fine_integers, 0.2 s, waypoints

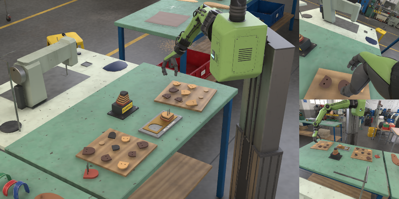R 109 -701 131, 5 32 -95, 57 -79 -23, 62, tips 15 8 124, 24 85 125, 6 85 125, -10 40 66. Base. Camera 766 1537 1283, -20 -85 -49, -97 24 -1
10932,-70149,13128,-27137,-8461,-2057,6221,1528,785,12442,2403,8497,12548,618,8513,12539,-985,3993,6612,0,0,0

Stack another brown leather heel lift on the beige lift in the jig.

9315,-69850,10037,-28681,-7857,-452,6204,1529,788,12443,2404,8550,12548,617,8506,12540,-986,3992,6620,-1,-1,1
